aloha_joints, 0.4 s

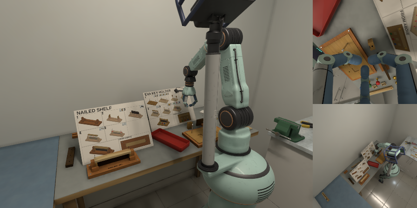R joints 3 7 118 1 50 55, 388 -17 193, -1 1 -100, 52 -85 -1, 14, tips 0 -15 132, 13 7 132, -13 8 133. Torso joints 306. Base. Camera -523 680 634, 84 -41 -35, -44 -90 0
[0.048, 0.124, 2.058, 0.014, 0.876, 0.963, 0.10, 0.000, -0.015, 0.132, 0.013, 0.007, 0.132, -0.013, 0.008, 0.133, 0.306, 0.000, 0.000, 0.000]

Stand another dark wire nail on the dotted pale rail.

[0.293, 0.259, 1.914, 0.034, 0.884, 0.936, 0.10, 0.000, -0.015, 0.132, 0.013, 0.008, 0.133, -0.013, 0.008, 0.133, 0.306, 0.000, 0.000, 0.000]
